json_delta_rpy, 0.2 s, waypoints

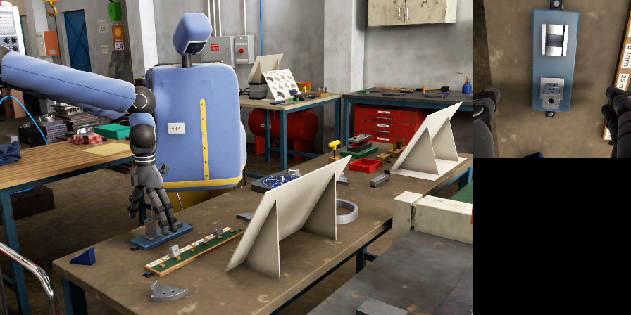R 564 -114 933, 0 -1 -100, 71 70 -1, 152, tips 0 -91 177, 15 90 178, -15 89 178. Base. Camera 1875 112 1460, -97 3 -25, 4 100 -4

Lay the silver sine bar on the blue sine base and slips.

{"arm": {"position": {"x": -0.4, "y": -0.1, "z": 12.6}, "rotation": {"roll": 0.5, "pitch": -0.2, "yaw": 0.0}, "grip": 0.90, "thumb": {"thumb_x": 0.0, "thumb_y": 11.0, "thumb_z": 0.0}, "index": {"index_x": 0.0, "index_y": -12.0, "index_z": 0.0}, "middle": {"middle_x": 0.0, "middle_y": -12.0, "middle_z": 0.0}}}
